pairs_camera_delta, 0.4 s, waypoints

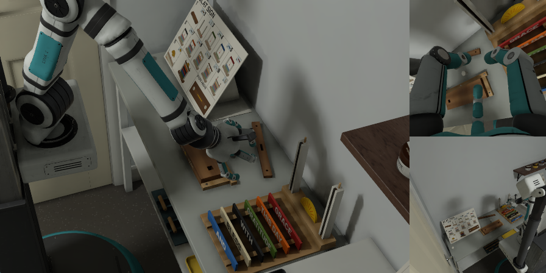R 106 39 1571, 58 24 78, -69 65 31, 78, tips 0 -30 146, 29 -10 146, 42 58 147, -23 32 147, -68 -22 147. Base. Camera 1360, 4 -73 -69

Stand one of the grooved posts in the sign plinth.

position x=+32 y=-20 z=+0 rotation rx=+10.8 ry=+8.4 rz=+20.9 grip=+1 thumb thumb_x=+0 thumb_y=+0 thumb_z=+0 index index_x=+0 index_y=+0 index_z=+0 middle middle_x=+0 middle_y=+0 middle_z=-1 ring ring_x=-1 ring_y=+0 ring_z=+1 little little_x=-1 little_y=+0 little_z=+0 | base forward=+0 left=+0 turn_left=+0.0
